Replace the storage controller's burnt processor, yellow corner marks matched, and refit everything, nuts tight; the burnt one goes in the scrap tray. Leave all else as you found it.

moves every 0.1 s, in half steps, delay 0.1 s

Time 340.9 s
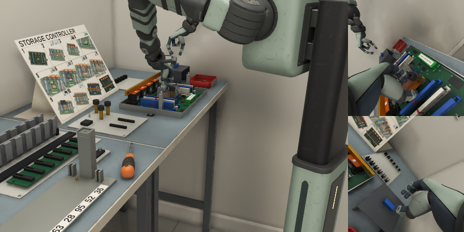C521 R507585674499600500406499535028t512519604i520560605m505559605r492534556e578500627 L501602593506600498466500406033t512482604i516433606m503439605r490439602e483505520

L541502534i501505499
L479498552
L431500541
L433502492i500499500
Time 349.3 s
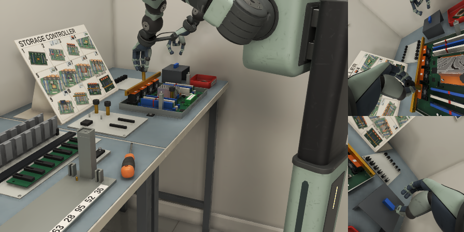C521 R507585674499600500406499535028t512519604i520560605m505559605r492534556e578499627 L480584597500600499549499413014t513474604i518448605m504447606r490453602e490492521

L561500576
L562508574
L552526560
L532554535
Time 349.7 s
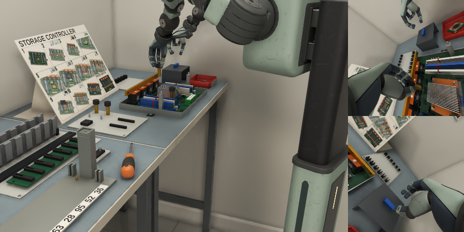C521 R508585674499600500406499535028t512519604i520560605m505559605r492534556e578499627 L493585615500600499549499413014t513474604i518448605m504447605r490453602e500495537

L515562516
L503548503
L500528496
hold
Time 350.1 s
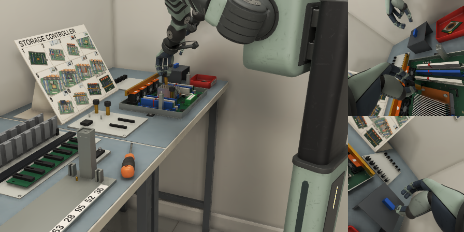C521 R507585674499600500406499535028t512519604i520560605m505559605r492534556e578499627 L498597621499600499549499413014t513474604i518448605m504447605r490453602e503504545

L501500496
hold
hold
hold
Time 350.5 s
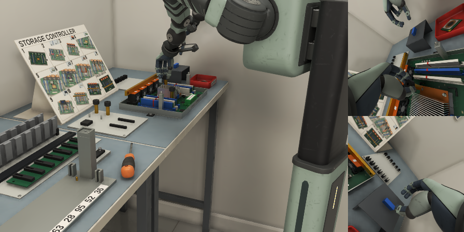C521 R508585674499600500406499535028t512519604i520560605m505559605r492534556e578499627 L498598620499600499549499413014t513474604i518448605m504447605r490453602e503505545

hold
L498498493
hold
hold
hold
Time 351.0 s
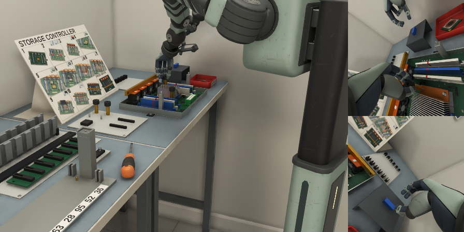C521 R508585674499600500406499535028t512519604i520560605m505559605r492534556e578499627 L498598620499600499549499413014t513474604i518448605m504447605r490453602e503505545

L502502494504500506500
L505504493507500509500
L505504493
L503504497
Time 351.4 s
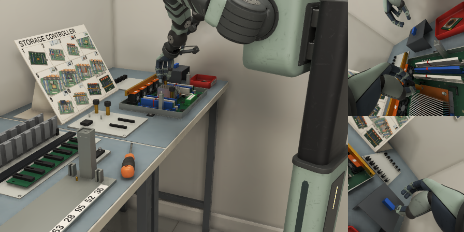C521 R508585674499600500406499535028t512519604i520560605m505559605r492534556e578499627 L498599620496600502549503413014t513474604i518448605m504447605r490453602e503505545

L501506498
L501508496
L501508496
L501506496500504500500
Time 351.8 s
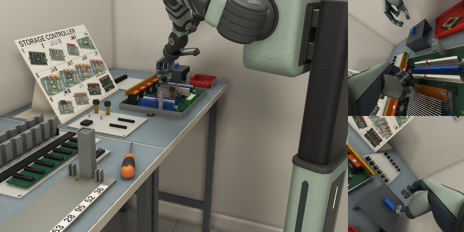C521 R508585674499600500406499535028t512519604i520560605m505559605r492534556e578499627 L498601619495600502549504413014t513474604i518448605m504447605r490453602e503506546

L500502496500520500500
L500500496500540500500
L500500494500564500500e463508469
L498498493500582500500
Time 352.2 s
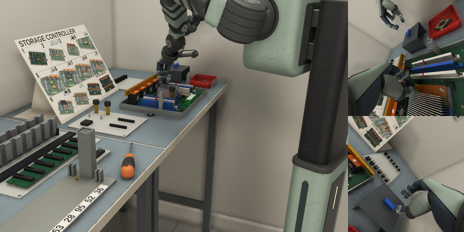C521 R508585674499600500406499535028t512519604i520560605m505559605r492534556e578499627 L498602619495600502535504406014t513474604i518448605m504447605r490453602e501506544

L498498493503590499500
L498498493503586499500
L498498493500556500500
L500498496500520500500
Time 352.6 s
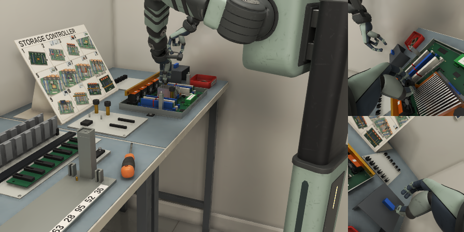C521 R507585674499600500406499535028t512519604i520560605m505559605r492534556e578499627 L498602619498600505473504404013t513474604i518448605m504447605r490453602e495510539

L500498496
hold
Lt500489497i499507498m500506498
Lt500496499i500503499m500502499
Lt500501500i500499500m500499500
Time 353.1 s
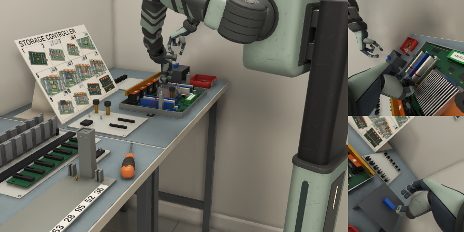C521 R508585674499600500406499535028t512519604i520560605m505559605r492534556e578499627 L498602619499600505464504407015t513474604i518447605m503446606r490453602e494511539

Lr500499500
Lt500501500m500499500r500498500
Lt500501500i500500499
Lt500503500i500498500m500497500r500496500
Lt500507500i500494500m500493499r500491500
Li499493500r500490500
Lt499505500i499496500m500496500r500490500
